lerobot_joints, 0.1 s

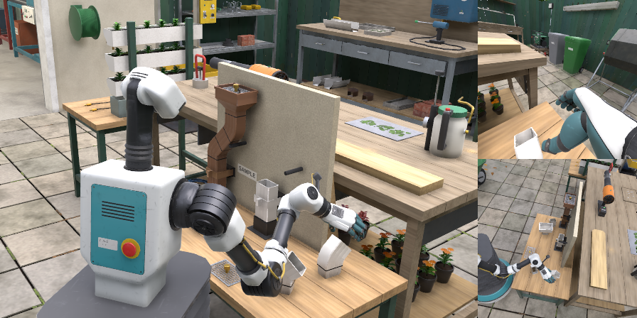R joints 34 15 88 -30 -84 92, 595 -452 205, 50 -13 -86, -3 -99 13, 76, tips 15 1 125, 21 92 126, 4 92 125, -12 93 122, -27 91 109. Torso joints 226. Base. Camera -997 -579 1059, 89 28 -37, 31 -95 2
{"j1.pos": 34.4, "j2.pos": 15.1, "j3.pos": 88.0, "j4.pos": -29.6, "j5.pos": -83.7, "j6.pos": 91.9, "grip.pos": 79, "thumb_x.pos": 15.3, "thumb_y.pos": 1.0, "thumb_z.pos": 125.1, "index_x.pos": 20.9, "index_y.pos": 91.5, "index_z.pos": 125.7, "middle_x.pos": 4.0, "middle_y.pos": 91.9, "middle_z.pos": 125.2, "ring_x.pos": -12.4, "ring_y.pos": 93.2, "ring_z.pos": 121.7, "little_x.pos": -26.9, "little_y.pos": 90.7, "little_z.pos": 108.6, "t1.pos": 226.3, "forward.pos": 0.0, "left.pos": 0.0, "turn_left.pos": 0.0}

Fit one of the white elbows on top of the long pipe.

{"j1.pos": 33.0, "j2.pos": 16.6, "j3.pos": 89.8, "j4.pos": -25.5, "j5.pos": -79.4, "j6.pos": 82.8, "grip.pos": 77, "thumb_x.pos": 15.3, "thumb_y.pos": 0.0, "thumb_z.pos": 125.1, "index_x.pos": 20.9, "index_y.pos": 91.1, "index_z.pos": 125.8, "middle_x.pos": 4.0, "middle_y.pos": 90.4, "middle_z.pos": 124.9, "ring_x.pos": -12.5, "ring_y.pos": 93.3, "ring_z.pos": 121.8, "little_x.pos": -27.7, "little_y.pos": 94.1, "little_z.pos": 107.1, "t1.pos": 226.3, "forward.pos": 0.0, "left.pos": -0.1, "turn_left.pos": 0.0}
